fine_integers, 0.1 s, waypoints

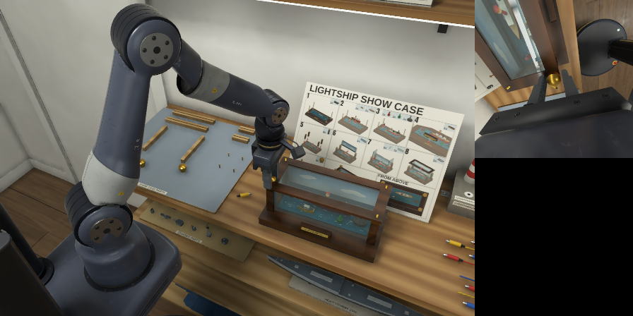R 420 -218 144, 0 -1 -100, -100 -3 0, 33. Base. Camera -258 -539 877, 64 40 -66, 48 -88 -6
41990,-21772,14390,22506,-21868,67,3288,0,0,0

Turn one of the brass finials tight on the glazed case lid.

41954,-21722,14318,27204,-15660,71,3287,3,-80,1
